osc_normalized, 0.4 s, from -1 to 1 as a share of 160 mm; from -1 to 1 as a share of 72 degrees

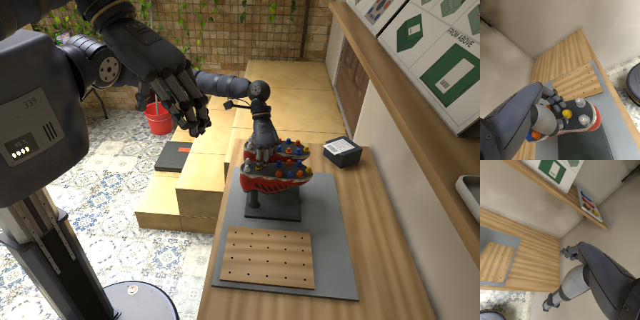R 438 55 613, 0 0 -100, 100 0 0, 96, tips 15 -12 123, 21 106 124, 4 106 125, -13 107 122, -28 104 102. L 422 466 227, 0 0 -100, -60 80 0, 17, tips 15 -30 124, 24 -64 125, 7 -62 125, -10 -42 58, -22 -41 53. Base. Camera 718 -269 843, -35 71 -61, 89 45 0

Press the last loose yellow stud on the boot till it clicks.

[0.000, 0.000, 0.000, 0.000, 0.000, 0.000, -1.00, 0.000, 0.000, 0.000, 0.000, 0.000, 0.000, 0.000, 0.000, 0.000, 0.000, 0.000, 0.000, 0.000, 0.000, 0.000, -0.028, 0.102, 0.020, 0.000, 0.000, 0.000, 0.56, 0.000, 0.000, 0.000, 0.000, 0.006, -0.002, 0.000, 0.000, 0.000, 0.001, 0.017, 0.024, 0.000, 0.004, 0.020, 0.000, 0.000, 0.000]
